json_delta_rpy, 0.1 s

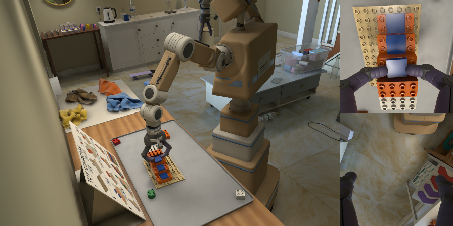R 349 -212 352, 0 0 -100, 0 100 0, 126, tips 0 -74 146, 0 74 147. L 84 694 73, 0 0 -100, 53 85 0, 25, tips 0 22 130, 0 -20 130. Base. Camera -530 1361 814, 54 -68 -50, -81 -58 -8

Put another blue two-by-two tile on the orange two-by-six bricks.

{"right": {"position": {"x": -0.2, "y": -0.6, "z": 0.0}}, "left": {"position": {"x": 3.0, "y": 4.2, "z": 1.7}, "grip": 0.27, "thumb": {"thumb_x": 0.0, "thumb_y": 2.2, "thumb_z": 0.2}, "index": {"index_x": 0.0, "index_y": -1.7, "index_z": -0.1}}}
